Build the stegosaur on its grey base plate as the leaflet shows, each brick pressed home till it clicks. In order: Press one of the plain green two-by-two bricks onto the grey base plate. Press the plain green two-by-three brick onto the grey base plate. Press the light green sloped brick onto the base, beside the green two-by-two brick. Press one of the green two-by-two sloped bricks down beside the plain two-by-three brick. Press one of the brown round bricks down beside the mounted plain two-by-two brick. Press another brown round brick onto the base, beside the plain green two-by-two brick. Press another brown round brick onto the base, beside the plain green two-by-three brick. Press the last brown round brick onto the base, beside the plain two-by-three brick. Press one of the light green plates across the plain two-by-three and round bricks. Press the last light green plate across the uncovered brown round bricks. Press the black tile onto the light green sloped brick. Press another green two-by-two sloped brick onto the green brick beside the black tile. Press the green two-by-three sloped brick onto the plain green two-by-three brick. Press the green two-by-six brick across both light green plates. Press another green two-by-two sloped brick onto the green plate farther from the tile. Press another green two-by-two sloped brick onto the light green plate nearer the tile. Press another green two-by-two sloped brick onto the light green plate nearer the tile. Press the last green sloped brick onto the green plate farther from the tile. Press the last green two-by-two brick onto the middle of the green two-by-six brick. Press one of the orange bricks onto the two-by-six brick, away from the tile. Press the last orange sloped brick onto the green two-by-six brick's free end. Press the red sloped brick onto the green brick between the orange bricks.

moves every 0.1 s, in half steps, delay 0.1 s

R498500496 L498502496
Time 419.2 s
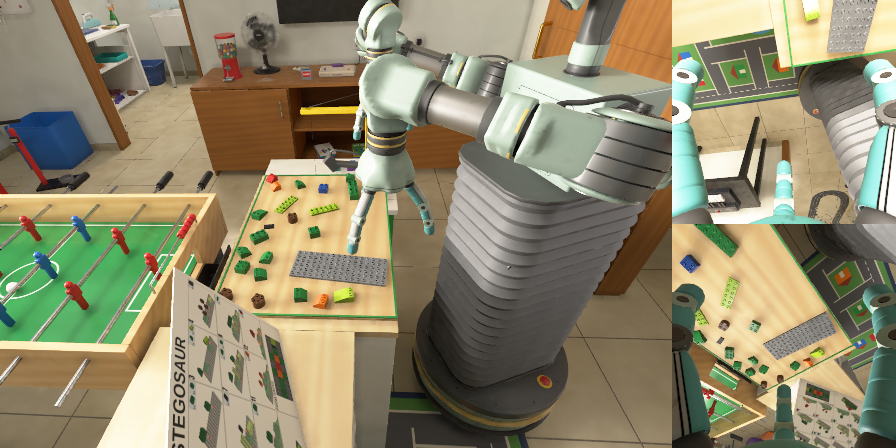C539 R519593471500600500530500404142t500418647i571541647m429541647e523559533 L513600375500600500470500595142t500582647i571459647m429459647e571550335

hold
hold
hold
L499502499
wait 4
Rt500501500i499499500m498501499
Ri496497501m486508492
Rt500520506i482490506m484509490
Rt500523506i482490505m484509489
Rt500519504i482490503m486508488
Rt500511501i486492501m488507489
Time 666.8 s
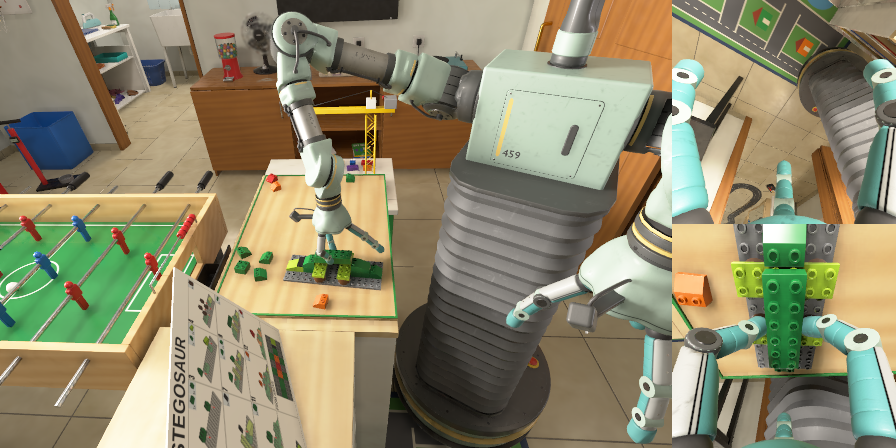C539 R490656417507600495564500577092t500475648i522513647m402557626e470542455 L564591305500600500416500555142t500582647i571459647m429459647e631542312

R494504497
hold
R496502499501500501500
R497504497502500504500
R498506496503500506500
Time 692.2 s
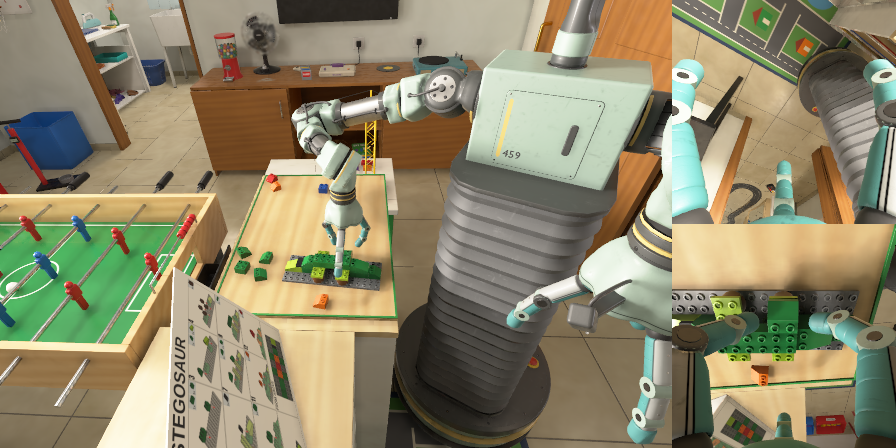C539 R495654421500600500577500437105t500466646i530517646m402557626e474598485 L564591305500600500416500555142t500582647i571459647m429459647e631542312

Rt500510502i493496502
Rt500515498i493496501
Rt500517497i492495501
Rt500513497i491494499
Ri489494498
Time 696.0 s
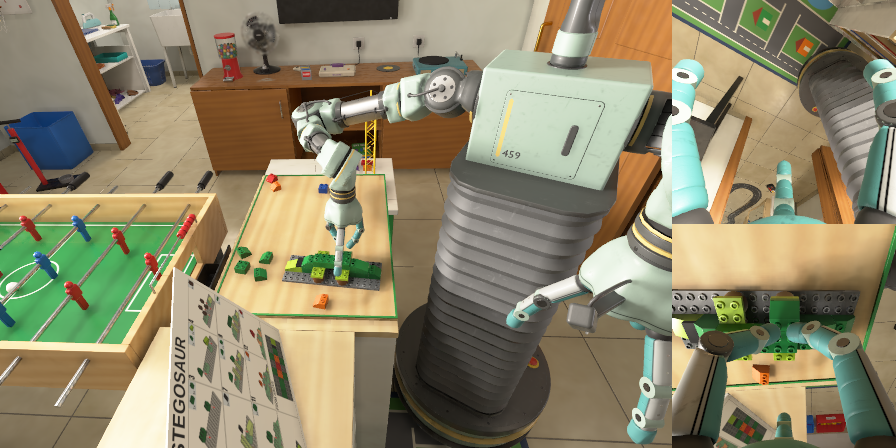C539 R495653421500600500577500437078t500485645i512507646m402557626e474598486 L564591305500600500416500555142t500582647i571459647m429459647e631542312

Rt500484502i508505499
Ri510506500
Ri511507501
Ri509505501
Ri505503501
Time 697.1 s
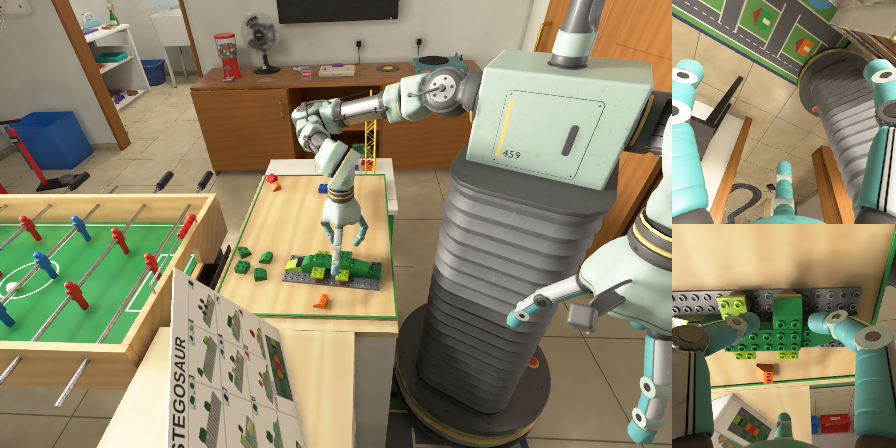C539 R493652421500600501574500433104t500467647i529517647m402557626e474597485 L564591305500600500416500555142t500582647i571459647m429459647e631542312

R376512482511562497500
R358516479510570495500
R347520479511576494500
R342520478510578493500
R344520479510576493500
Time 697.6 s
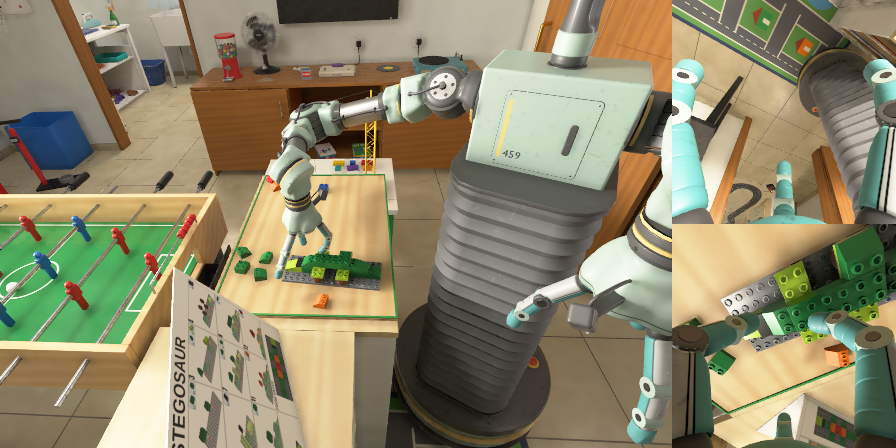C539 R465654418507600507533504406104t500467647i529517647m402557626e472599478 L564591305500600500416500555142t500582647i571459647m429459647e631542312

R351520480510572493500
R371520482507564493500e488496439
R393522485505554494500e489486445
R426526488503540497500
R455526493501526499500
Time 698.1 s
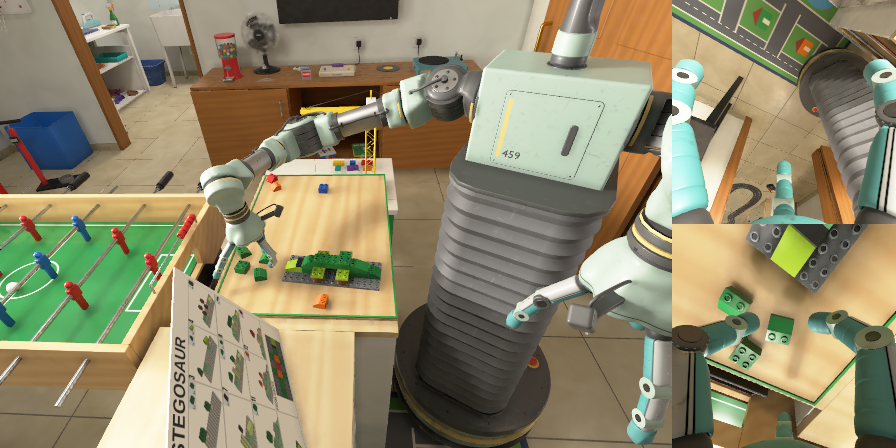C539 R439657415517598507489509401104t500467647i529517647m402557626e470600464 L564591305500600500416500555142t500582647i571459647m429459647e631542312

R477520495500514500500
R490512496
hold
hold
hold
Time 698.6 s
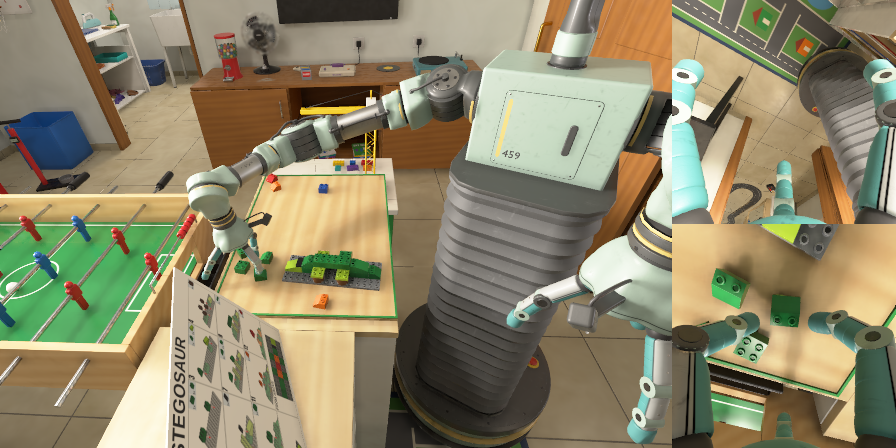C539 R434661414518598505477509403104t500467647i529517647m402557626e469600459 L564591305500600500416500554142t500582647i571459647m429459647e631542312

hold
hold
R496502499
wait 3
R500510497501508499500
R500516497501514499500
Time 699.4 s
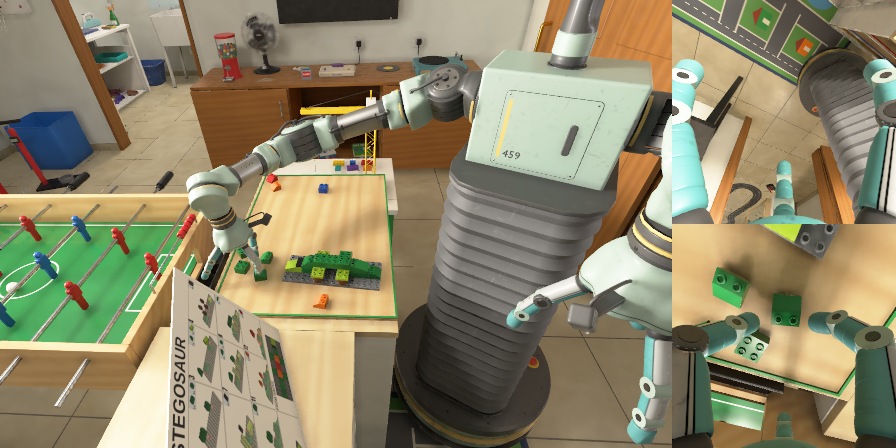C539 R433661414518598505476510403104t500467647i529517647m402557626e469600459 L564591305500600500416500555142t500582647i571459647m429459647e631542312

R500526497501516499500
R500532497501512501500
R498536496
R498534496
R498528496500502500500
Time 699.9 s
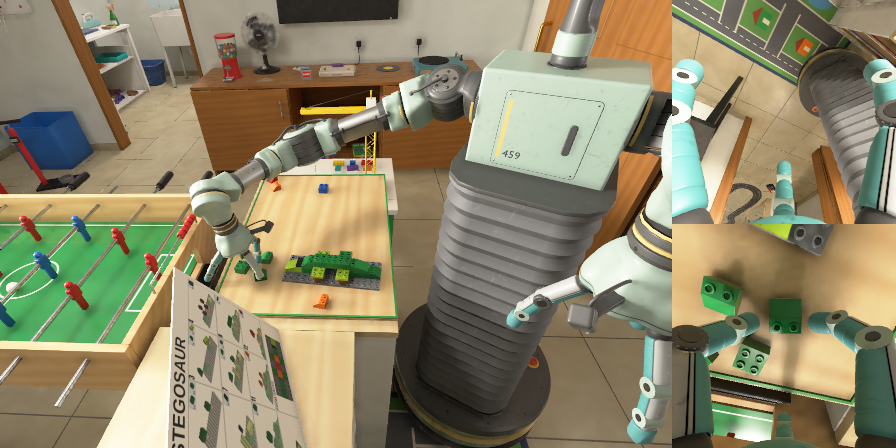C539 R434667414519598505469510405104t500467647i529517647m402557626e471603459 L564591305500600500416500555142t500582647i571459647m429459647e631542312

R497522497
hold
R497508497
hold
hold
Rt500509500i492496500
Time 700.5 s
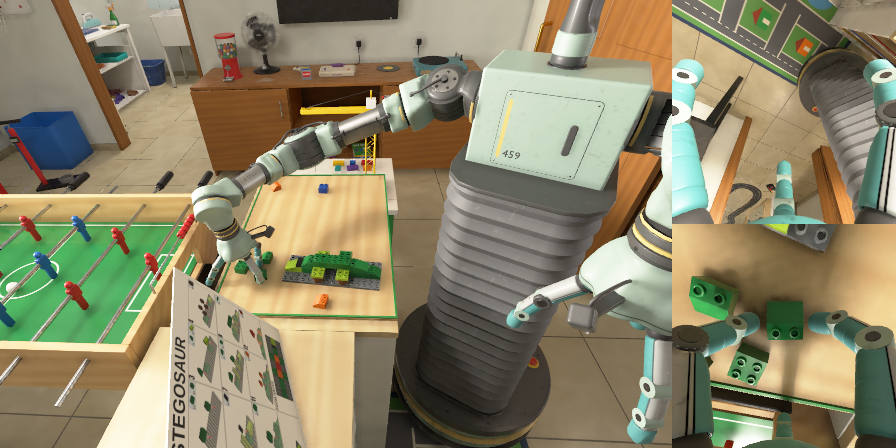C539 R434669414519598504468510406104t500467647i529517647m402557626e471604458 L564591305500600500416500555142t500582647i571459647m429459647e631542312

hold
hold
hold
Rt500503499i497497499
Rt500506498i496496499
Rt500507497i496495498
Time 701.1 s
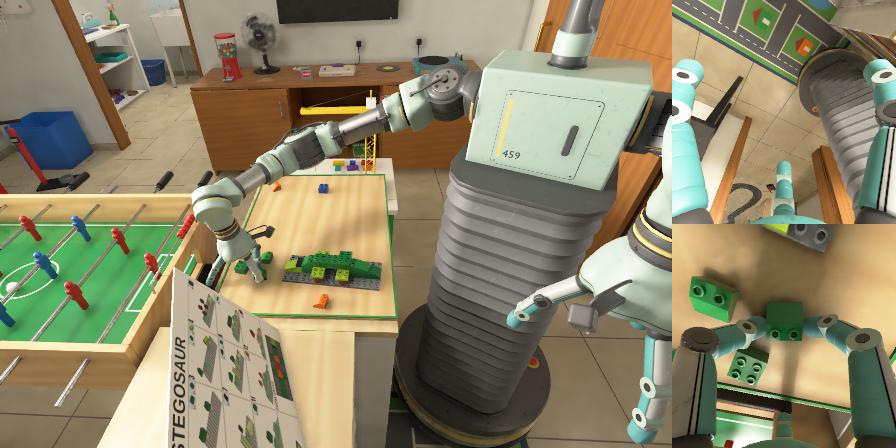C539 R434669414519598504468510406093t500475647i522514647m402557626e471604458 L564591305500600500416500555142t500582647i571459647m429459647e631542312

Rt500507497i495494498
Rt500506498i494492497
Rt500505499i494491497
hold
hold
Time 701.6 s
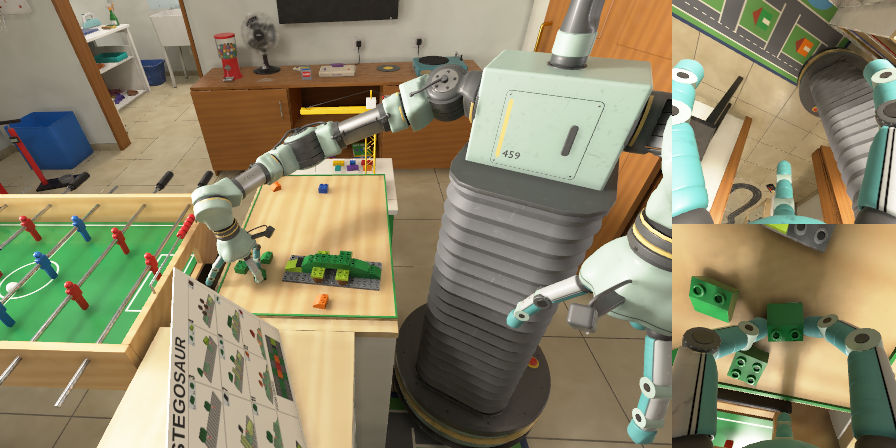C539 R434669414519598504468510406092t500476646i522513647m402557626e471604458 L564591305500600500416500555142t500582647i571459647m429459647e631542312

R498492496
R498480496
R497466497
R497458497
R498460496
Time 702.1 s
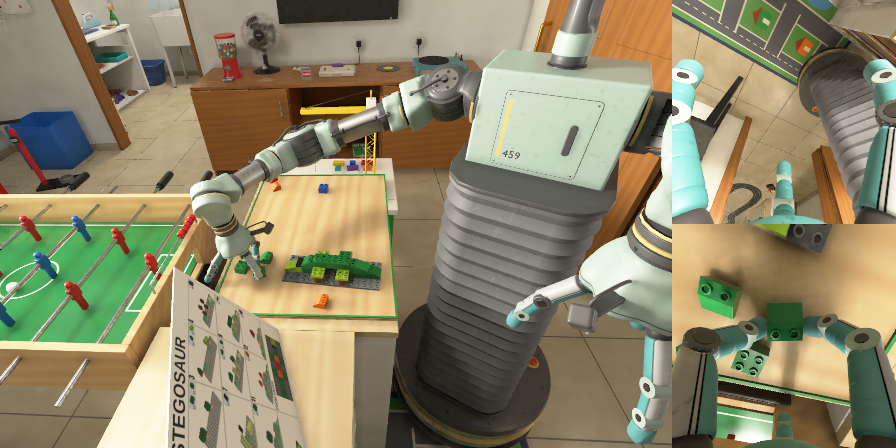C539 R433665414519598504468510406092t500476646i522513647m402557626e470603459 L564591305500600500416500555142t500582647i571459647m429459647e631542312

R498468496
hold
hold
R498500496
hold
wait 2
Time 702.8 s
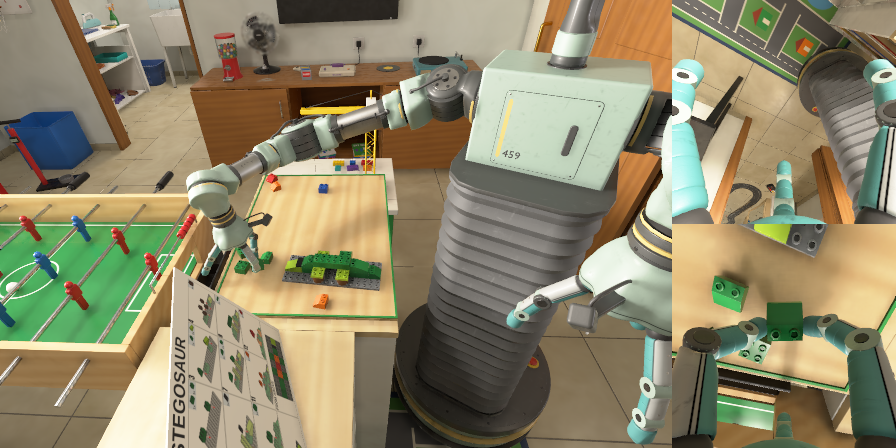C539 R433660414519598504468510406092t500476646i522513647m402557626e469600460 L564591305500600500416500555142t500582647i571459647m429459647e631542312

R514498500500488500500
R534494502500474500500
R561486508500454500500
R581480510500440500500
R601474515500426500500
R612470515501418499500
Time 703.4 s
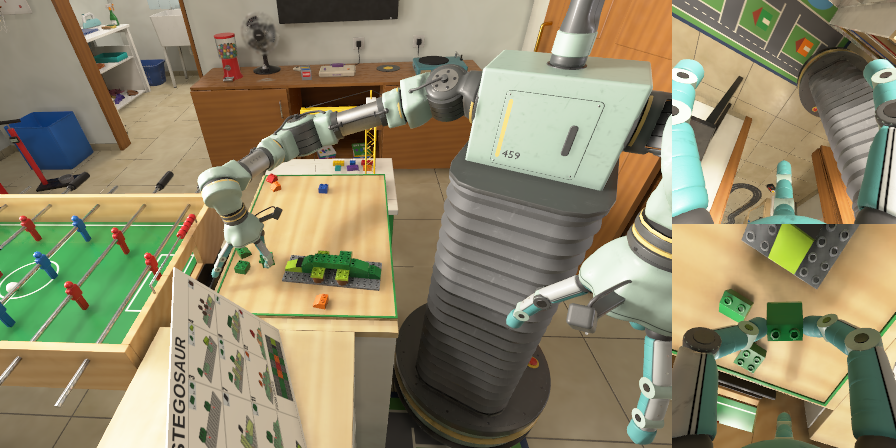C539 R442657416517598508490510401092t500476646i522513647m402557626e470598467 L564591305500600500416500555142t500582647i571459647m429459647e631542312

R619470516501412499500
R619470516500412497500
R614474517500418497500
R601480515500426497500
R581496510501440499500
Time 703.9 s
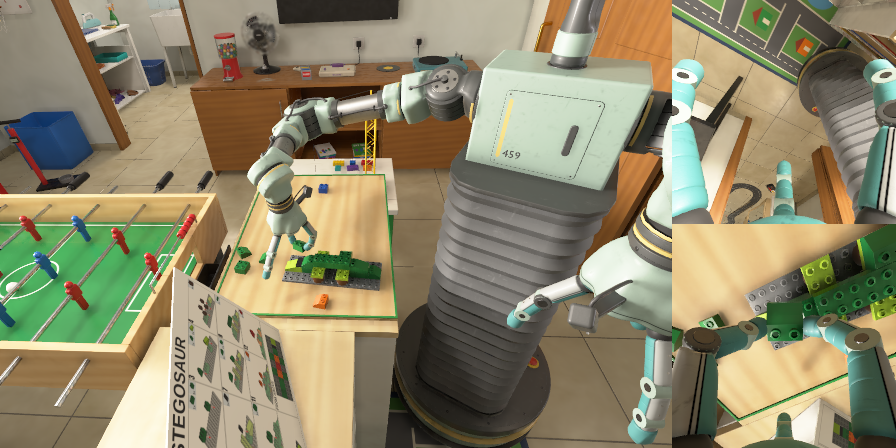C539 R466651420509598516550510414092t500476646i522513647m402557626e470593477 L564591305500600500416500554142t500582647i571459647m429459647e631542312

R560512507501452499500
R534526502501468499500
R516530498
R506524497
hold
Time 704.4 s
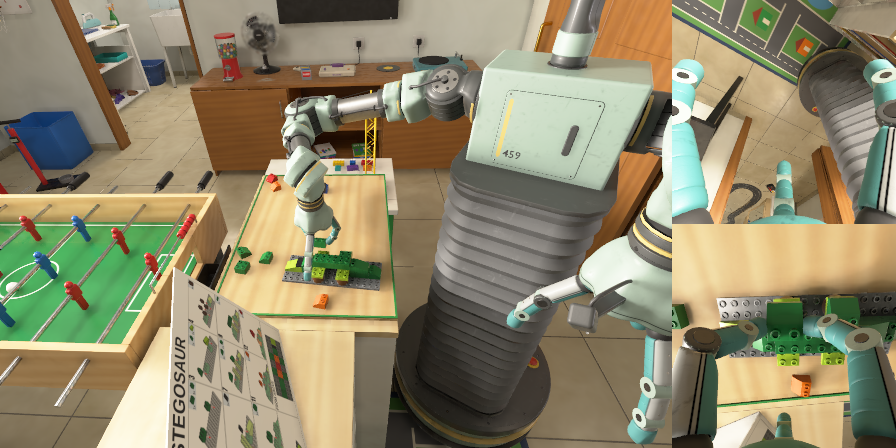C539 R479653422503598519576510435092t500476646i522513647m402557626e470593478 L564591305500600500416500555142t500582647i571459647m429459647e631542312

hold
hold
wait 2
R498502496499500501500
R497504494499500504500
R498514496
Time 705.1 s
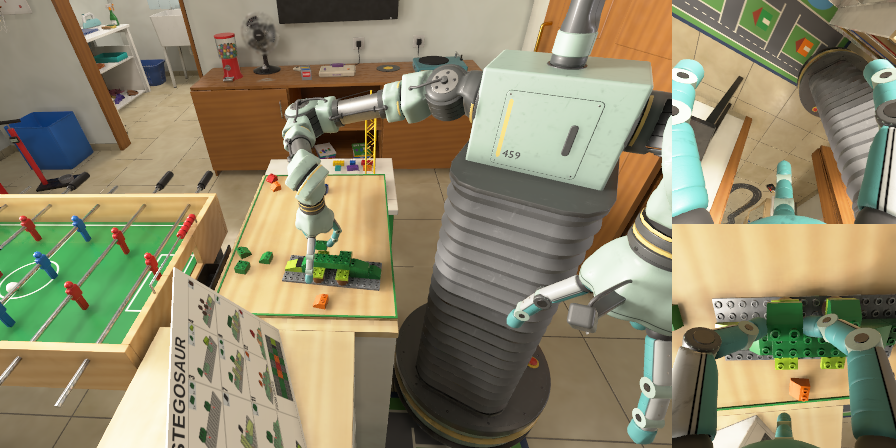C539 R479654422503598518575510435092t500476646i522513647m402557626e471593479 L564591305500600500416500555142t500582647i571459647m429459647e631542312

R500524494
R500528494
R500524494
R498518493
R498514493
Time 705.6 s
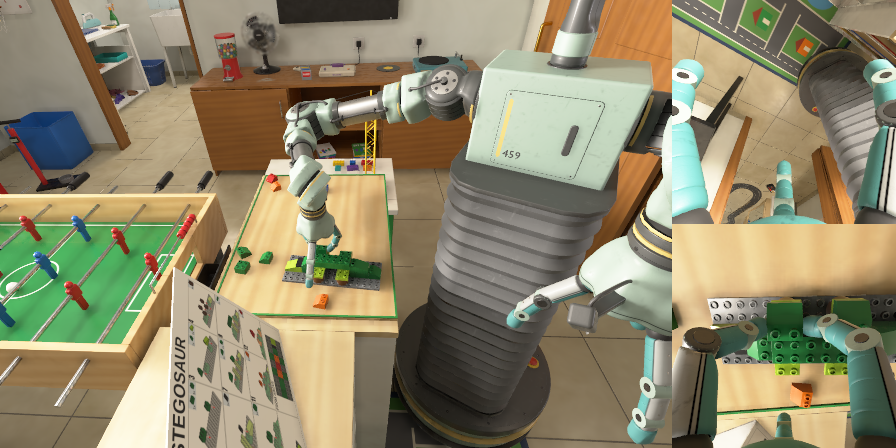C539 R479658422502598518575511435092t500476646i522513647m402557626e471595478 L564591305500600500416500555142t500582647i571459647m429459647e631542312

R498510493
hold
R500506494
R501508496
R501508496
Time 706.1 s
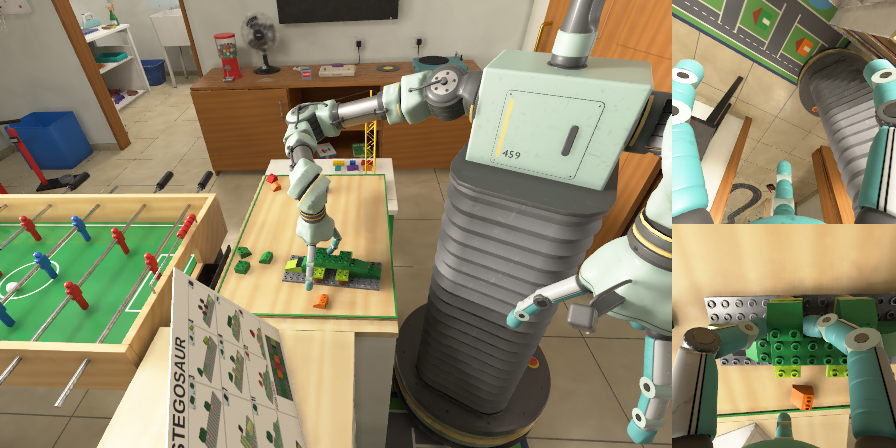C539 R478660421502598518575511435093t500476647i522513647m402557626e471596477 L564591305500600500416500555142t500582647i571459647m429459647e631542312

R501508496
R501506496
R503506497
hold
R500506497
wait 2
Rt500490500i508504500
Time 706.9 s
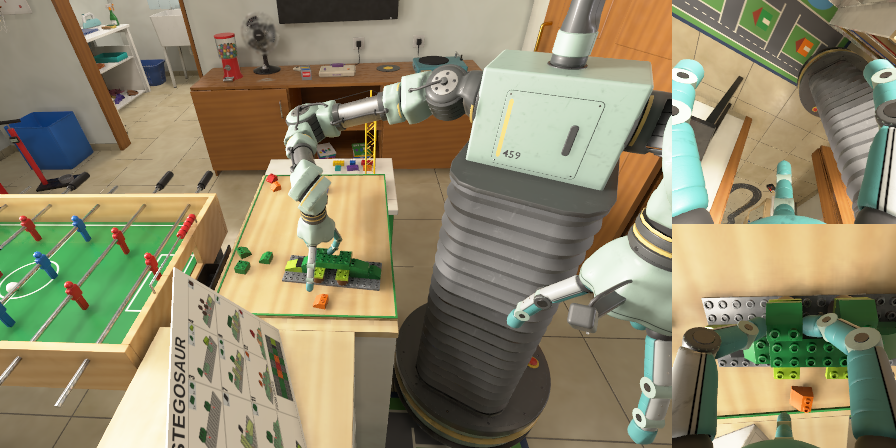C539 R479660421502598518575511435093t500476647i522512647m402557626e471597477 L564591305500600500416500555142t500582647i571459647m429459647e631542312

Rt500485499i510506500
Ri509506499
Ri505504500
Rt500502501i500501500
Rt500504501i498499500
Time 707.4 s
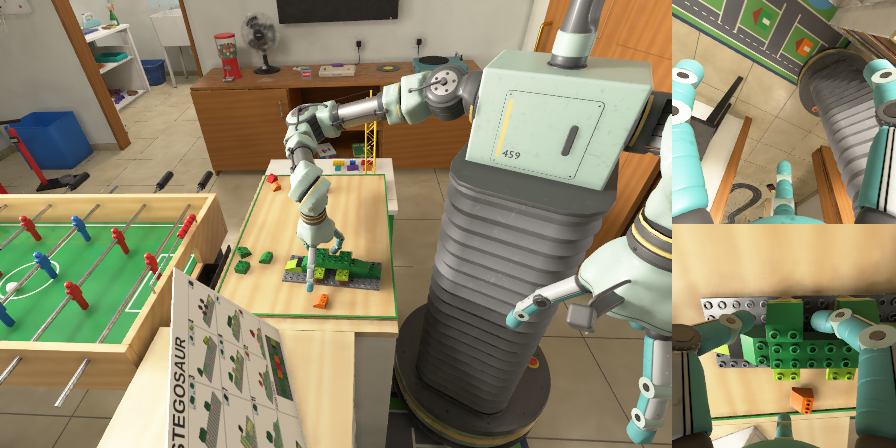C539 R479661421502598518575511435109t500462646i532518647m402557626e471597477 L564591305500600500416500555142t500582647i571459647m429459647e631542312

Rt500504501
Rt500502500
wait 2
R500490497
R500478497
R500470497497500500500
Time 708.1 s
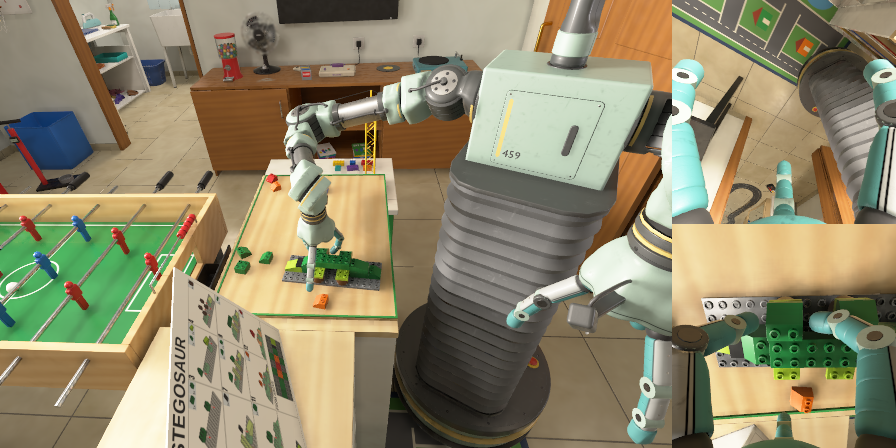C539 R479659421501598518575511435105t500466647i530517646m402557626e471596478 L564591305500600500416500555142t500582647i571459647m429459647e631542312

R501470499492500500500
R502476504483500500500
R502482510476500502500
R503490511476500502500
R505494510479500502500
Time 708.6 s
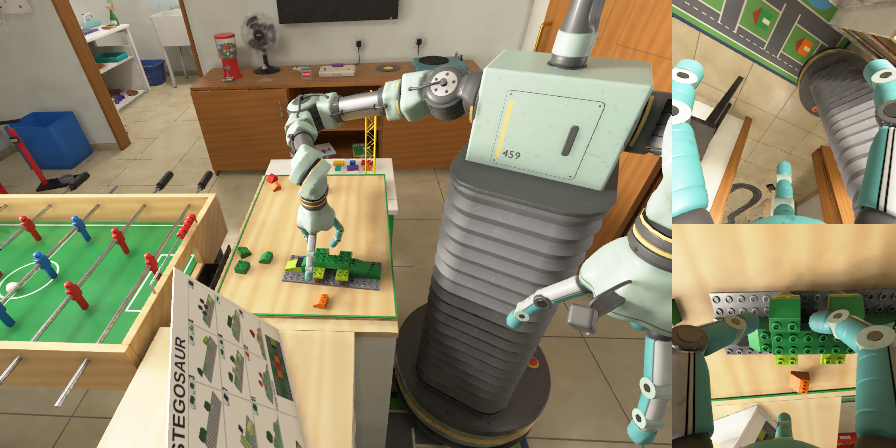C539 R479654423500600506575504434105t500466647i530517646m402557626e472590486 L564591305500600500416500555142t500582647i571459647m429459647e631542312

hold
R500500500
hold
R498502496
hold
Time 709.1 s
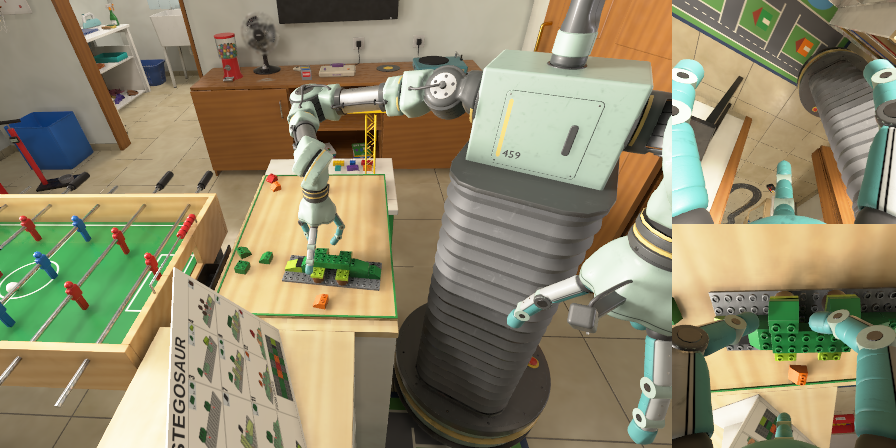C539 R479653424500600500575500434105t500466647i530517646m402557626e473588490 L564591305500600500416500554142t500582647i571459647m429459647e631542312

hold
hold
hold
R501502496
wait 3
Rt500510500i491495500
Rt500508504i493496502
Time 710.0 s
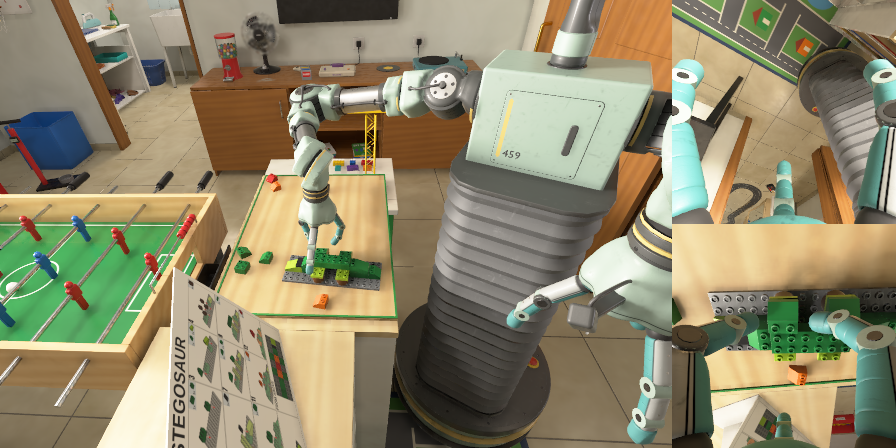C539 R480653424500600501575500434105t500466647i530517646m402557626e473588490 L564591305500600500416500555142t500582647i571459647m429459647e631542312

Rt500508503i493496502
Rt500512501i493496502
Rt500516497i493496501
Rt500514497i491495500
Ri490494498
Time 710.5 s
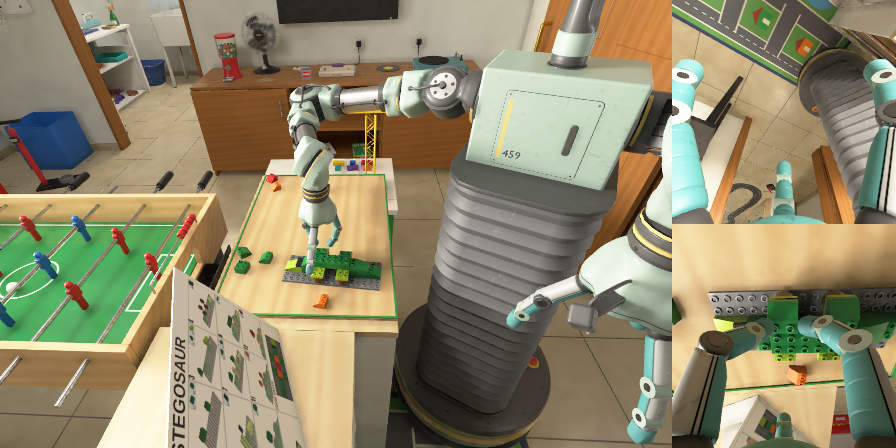C539 R480653424500600501575500434082t500487648i518510649m402557626e473588490 L564591305500600500416500555142t500582647i571459647m429459647e631542312

Ri490494497
Ri493496498
hold
hold
R498508496499500499500
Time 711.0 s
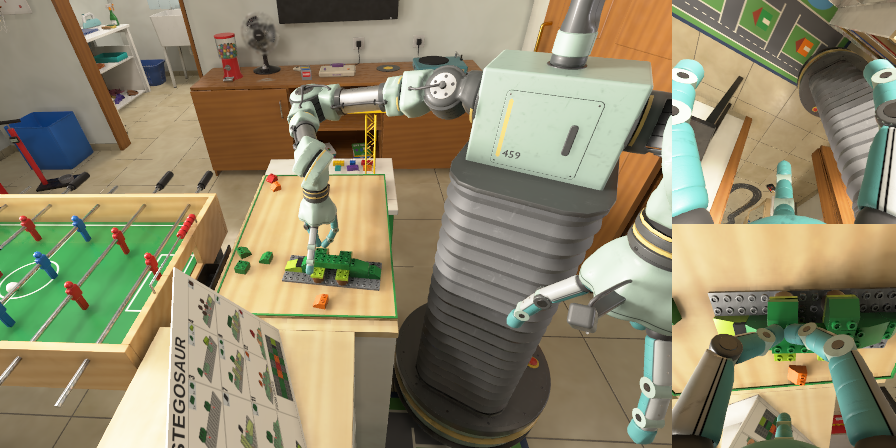C539 R480653424500600501575500434071t500491647i508504647m402557626e473588490 L564591305500600500416500555142t500582647i571459647m429459647e631542312

R500514497
R500520497
R500524500
R501530501
R502536504t500501500
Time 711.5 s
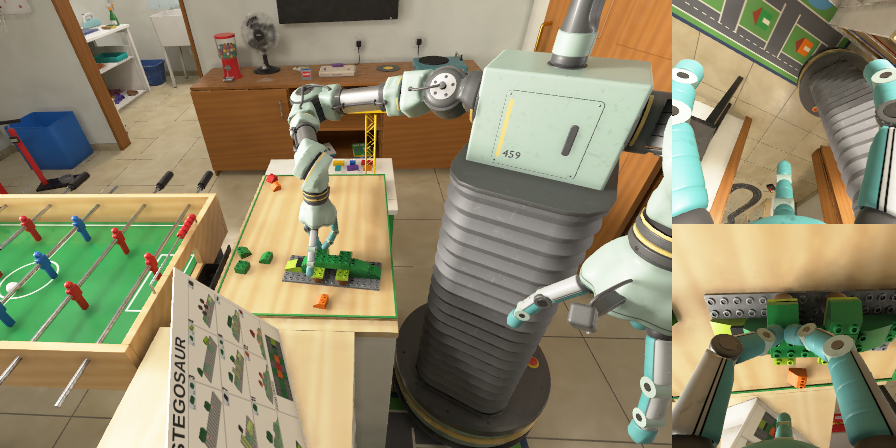C539 R480656424500600499575499434070t500492647i507504646m402557626e473588490 L564591305500600500416500555142t500582647i571459647m429459647e631542312

R502532504
Rt500499502
R501532501t500497503i503497502
R501532501t500495504i504496503
Rt500493504i504494502
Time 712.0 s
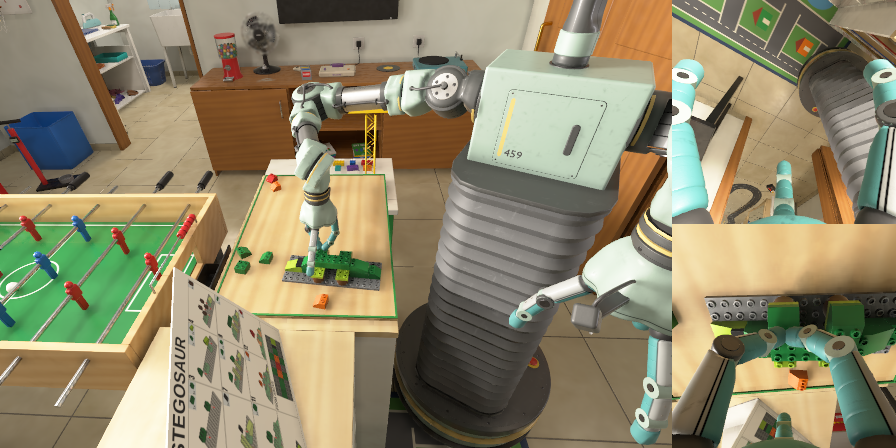C539 R480656424499600499575500434068t500494646i505505646m402557626e474587491 L565591305500600500416500555142t500582647i571459647m429459647e631542312

R501532501
R500528500
R500520497
R497512494
R497500492
R497490492t500499500i501501500
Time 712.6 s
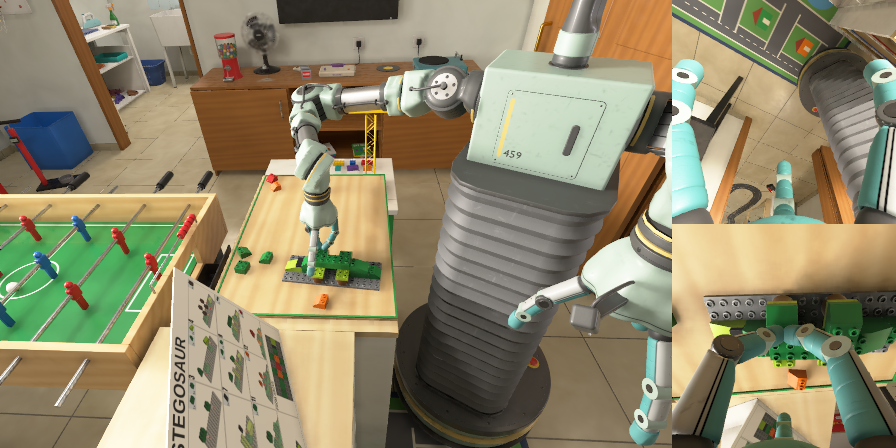C539 R480656424500600499575500434069t500492647i507503647m402557626e474588491 L564591305500600500416500555142t500582647i571459647m429459647e631542312

R497482494t500501498
R498482496t500503497
Rt500501499
R501496496t500500501
hold
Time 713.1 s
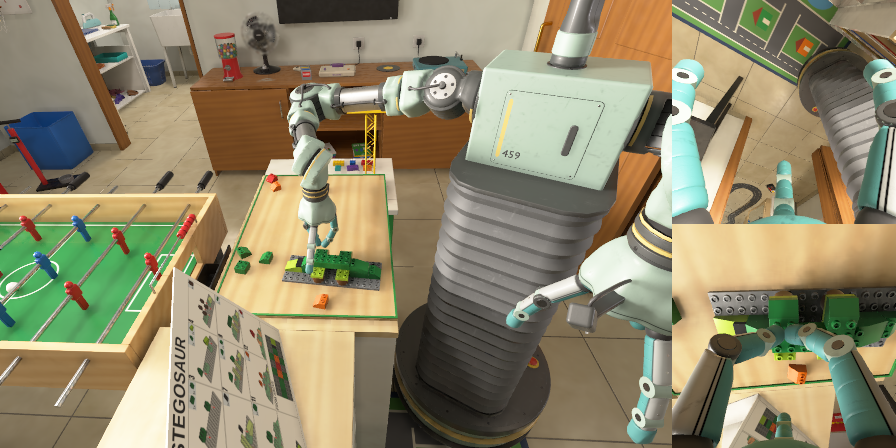C539 R480653424501600500575499434071t500492646i507505647m402557626e473587490 L564591305500600500416500555142t500582647i571459647m429459647e631542312

hold
hold
hold
Rt500490499i508504499
Rt500491498
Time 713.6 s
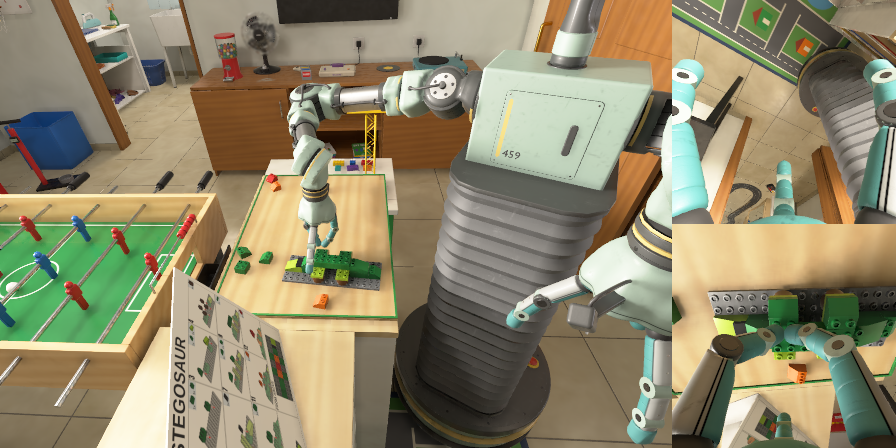C539 R479653424501600500575499434071t500491647i508505647m402557626e473587490 L564591305500600500416500555142t500582647i571459647m429459647e631542312

Rt500490498i507504499
Rt500486500i508505500
Rt500484501i509505500
Ri510506501
Rt500494501i511506501
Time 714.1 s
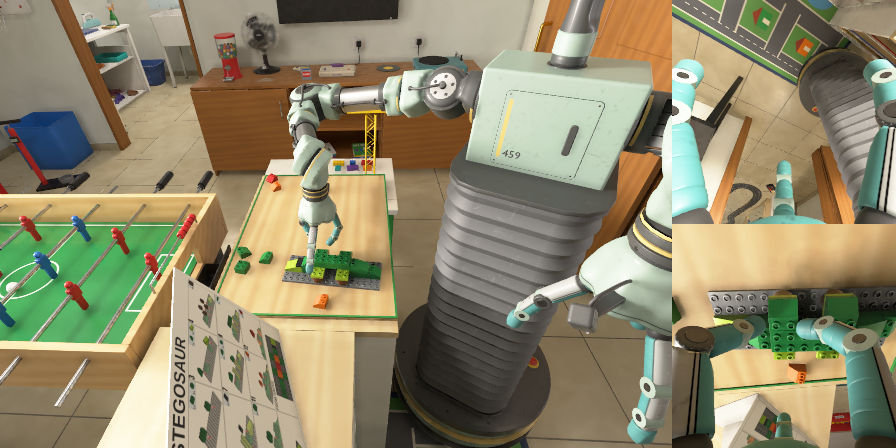C539 R480653424501600500575499434097t500468646i522513646m402557626e473587490 L564591305500600500416500555142t500582647i571459647m429459647e631542312

hold
hold
R482502499500506500500
R462504503500514500500
R434506509501524501500
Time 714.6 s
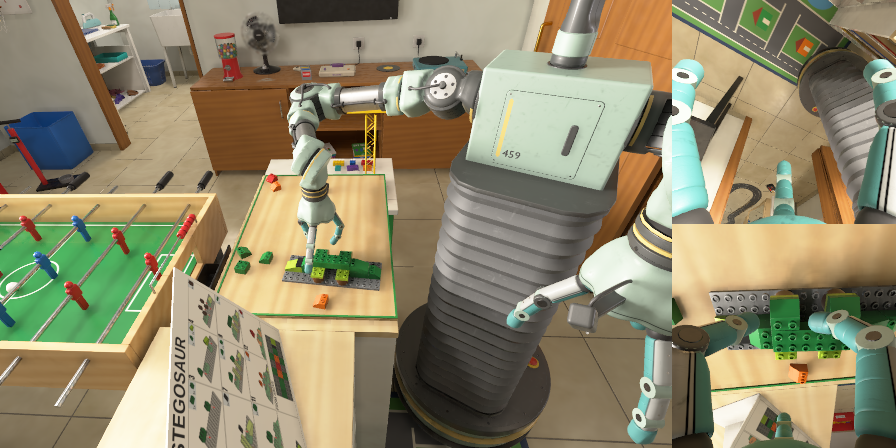C539 R477653424501600500573499432105t500466647i530517647m402557626e473586491 L564591305500600500416500555142t500582647i571459647m429459647e631542312

R414508512501530501500
R396510514500536503500
R386510516499538501500
R380510516499540501500
R379510518500542500500
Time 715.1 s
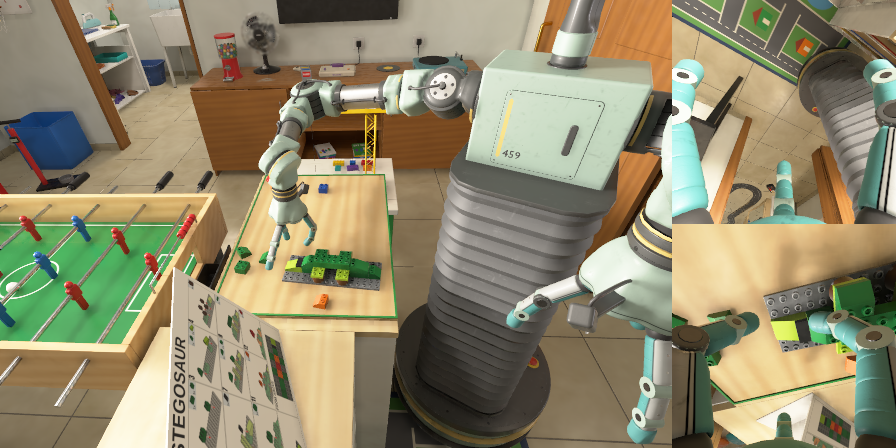C539 R458655427500600500556499417105t500466647i530517647m402557626e474585492 L564591305500600500416500555142t500582647i571459647m429459647e631542312

R380510516501542501500
R382510518501542501500
R384510517501540501500
R387510517501540501500
R400512516501536501500
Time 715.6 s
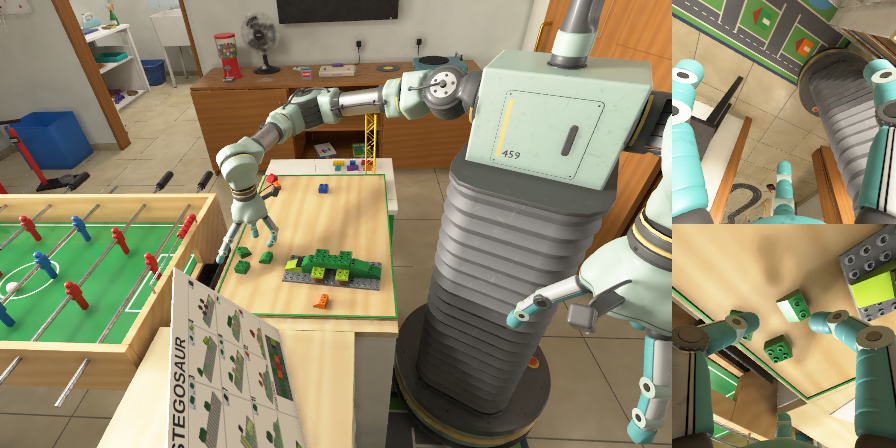C539 R431657432501600500526500403105t500466647i530517647m402557626e472590485 L564591305500600500416500555142t500582647i571459647m429459647e631542312

R417516512500530503500
R441520507500522503500
R463522504501514501500
R482518499501508501500
hold
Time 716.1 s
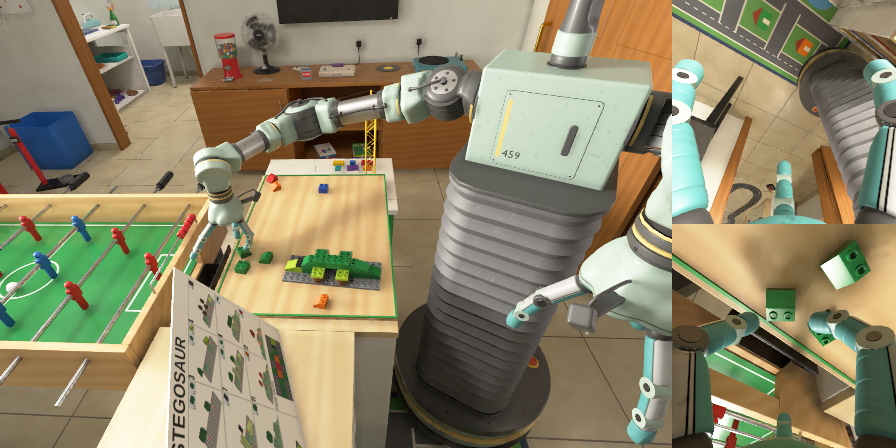C539 R419660435501600500510500401105t500466647i530517647m402557626e470594478 L564591305500600500416500555142t500582647i571459647m429459647e631542312

hold
hold
R499512499
R499524501
R500536500
R499540499
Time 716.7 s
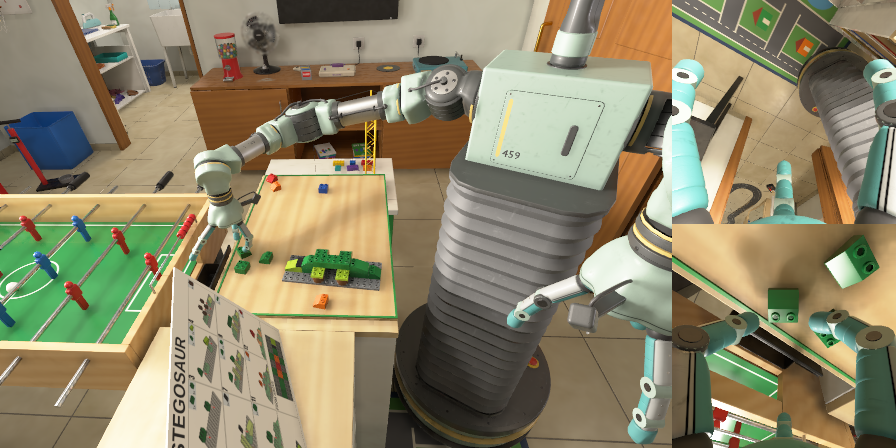C539 R419662435500600500509500400105t500466647i530517647m402557626e471595477 L564591305500600500416500555142t500582647i571459647m429459647e631542312

R497536497
R497528497
R497518497
hold
hold
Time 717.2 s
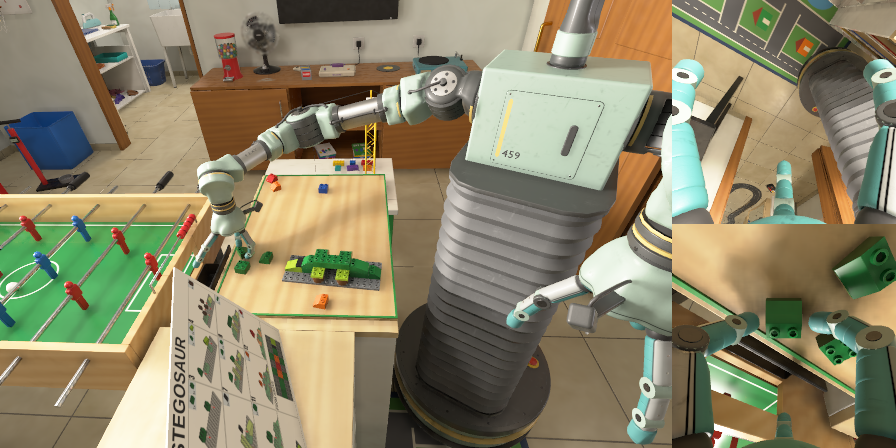C539 R419668435500600500509500400105t500466647i530517647m402557626e471598476 L564591305500600500416500555142t500582647i571459647m429459647e631542312

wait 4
R497502497
hold
hold
Rt500509500i492495500
hold
hold
hold
